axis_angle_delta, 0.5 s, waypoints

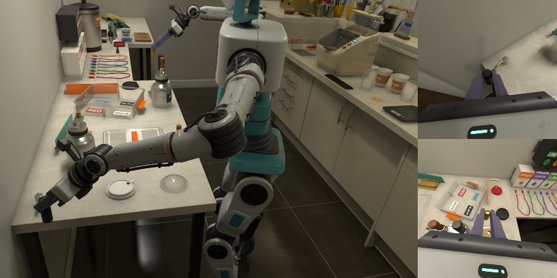R 502 -479 1064, 71 17 -68, 23 -97 0, 17. L 549 504 888, 71 -8 -70, -12 -99 0, 26. Base. Camera 73 1150 1521, 6 -86 -50, -99 -11 7

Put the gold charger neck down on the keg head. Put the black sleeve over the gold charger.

right position: 2.7 19.4 0.9; rotation: 0.02 -0.02 1.00 12.3; gripper: 1.3
left position: 0.0 0.0 0.0; gripper: 2.2
base: 0.0 0.0 0.0
